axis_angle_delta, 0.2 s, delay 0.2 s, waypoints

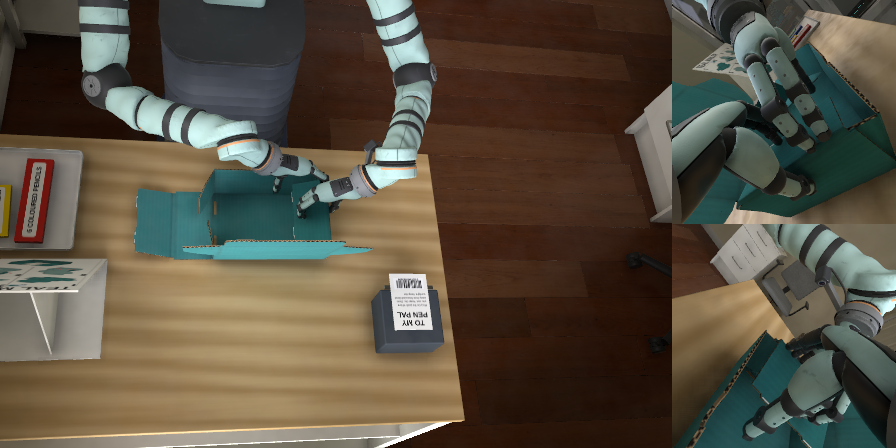R 466 132 77, 14 23 -96, 0 97 23, 81, tips 13 -11 103, 17 92 103, 3 92 105. L 514 164 69, 12 -18 -98, -21 96 -21, 54, tips 13 -5 105, 18 -73 105, 4 -69 104. Base. Camera 1066 -65 1221, -40 21 -89, 7 98 19

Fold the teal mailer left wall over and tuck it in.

right position: 0.4 -1.5 3.2; rotation: -0.87 0.48 -0.09 1.3; thumb: 0.0 0.0 0.0; index: 0.1 -0.6 0.2; middle: 0.1 -0.6 0.1
left position: -0.1 0.1 -1.2; rotation: 0.78 0.61 -0.15 2.0; gripper: 5.6; thumb: 0.0 0.0 0.0; index: 0.0 0.0 0.0; middle: 0.2 -0.3 0.4
base: 0.0 0.0 0.0
